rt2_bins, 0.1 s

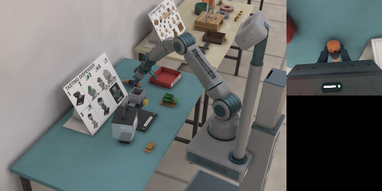R 711 -168 784, 43 3 -90, -6 100 1, 33. Base. Camera -384 1509 2092, 43 -70 -57, -85 -53 0

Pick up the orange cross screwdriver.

0 124 130 141 136 131 121 187 128 128 128
